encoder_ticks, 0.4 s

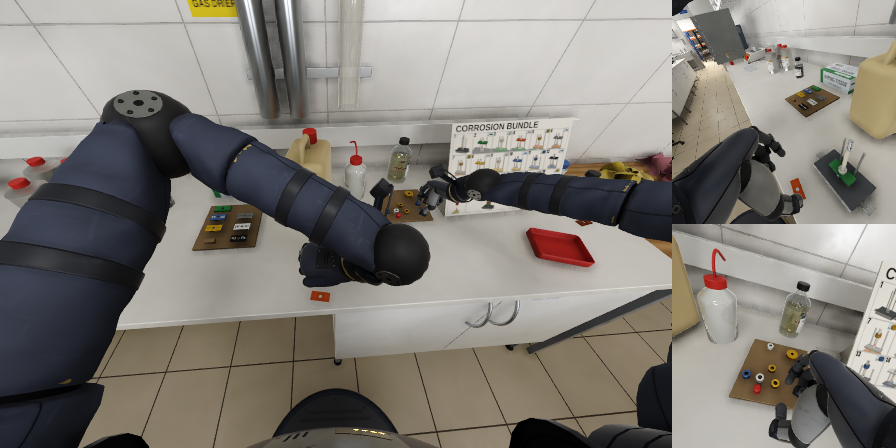R joints 99 53 -122 88 -105 27 -115, 645 -278 78, 6 37 -93, 99 -16 0, 16, tips 17 25 107, 17 68 108, 6 44 74, -10 40 66, -21 39 59. L joints 107 -2 -103 116 -89 113 23, 384 11 169, 39 -5 -92, -14 -99 0, 38, tips 15 -11 124, 15 -83 126, 6 -44 75, -10 -40 66, -22 -39 60. Torso joints 679. Base. Camera 124 -3 561, 69 -2 -73, -3 -100 0
3178,2655,664,3051,852,2352,735,16,17,25,107,17,68,108,6,44,74,-10,40,66,-21,39,59,3261,2030,876,3371,1039,3332,2314,38,15,-11,124,15,-83,126,6,-44,75,-10,-40,66,-22,-39,60,679,0,0,2048

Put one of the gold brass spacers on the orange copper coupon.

3183,2662,664,3063,838,2355,747,16,18,25,107,17,68,108,6,44,74,-10,40,66,-21,39,59,3263,2028,878,3377,1044,3335,2324,38,15,-11,124,15,-83,126,6,-44,75,-10,-40,66,-21,-39,60,679,-14,0,2048
